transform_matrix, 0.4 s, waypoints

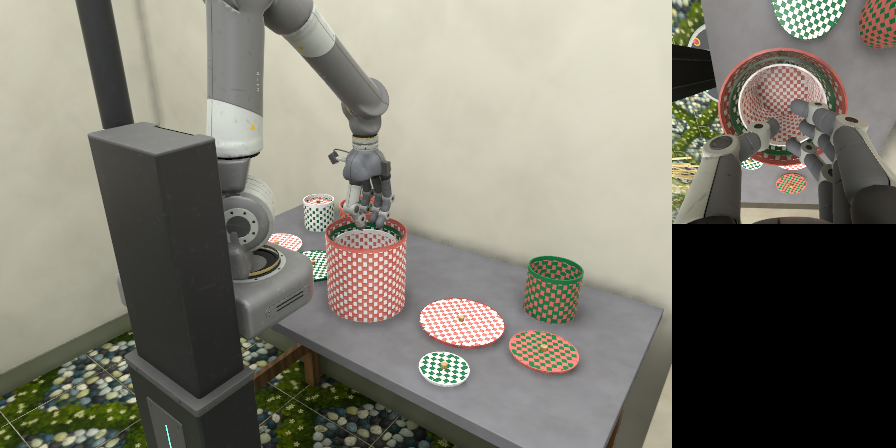R 415 -18 230, 0 0 -100, 100 0 0, 26, tips 0 -18 176, 30 17 178, 0 31 180, -30 14 178. Base. Camera -487 -698 718, 69 60 -41, 64 -77 -3
matrix: -0.005 1.000 0.004 0.415 1.000 0.005 0.001 -0.018 0.001 0.004 -1.000 0.230; gripper: 0.026; thumb: 0.000 -0.018 0.176; index: 0.030 0.017 0.178; middle: 0.000 0.031 0.180; ring: -0.030 0.014 0.178
base: 0.000 0.000 0.000

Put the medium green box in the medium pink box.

matrix: -0.005 1.000 0.003 0.415 1.000 0.005 0.001 -0.017 0.001 0.003 -1.000 0.231; gripper: 0.036; thumb: 0.000 -0.033 0.176; index: 0.030 0.032 0.181; middle: 0.000 0.026 0.178; ring: -0.030 0.026 0.180
base: 0.000 0.000 -0.001
